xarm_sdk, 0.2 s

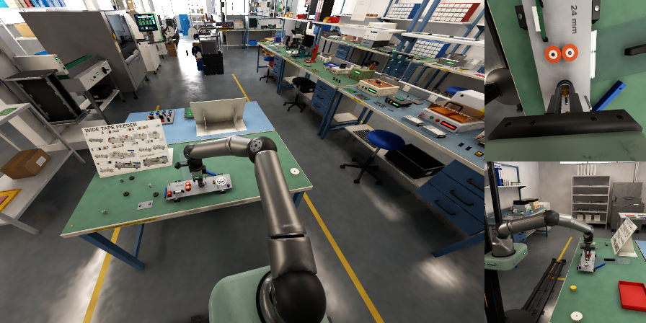R 619 237 853, 0 1 -100, 100 0 0, 14. Base. Camera 12 132 1566, 70 -16 -70, -22 -98 0
arm.set_servo_cartesian([619.2, 237.1, 852.8, 179.8, -0.3, 90.1])
arm.set_gripper_position(106)
base.move(0.0, 0.0, 0.0)

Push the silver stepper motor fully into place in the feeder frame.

arm.set_servo_cartesian([620.2, 237.0, 851.8, 179.8, 0.0, 90.1])
arm.set_gripper_position(0)
